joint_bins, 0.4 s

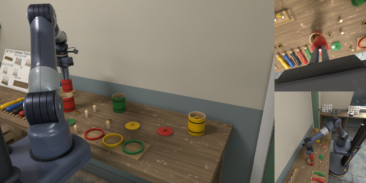R joints -40 44 64 0 72 40, 473 351 1013, 0 0 -100, 0 -100 0, 12. Torso joints 530. Base. Camera -388 -658 1432, 79 49 -38, 51 -86 -4

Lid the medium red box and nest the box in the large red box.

123 140 119 128 125 133 0 128 128 128 128
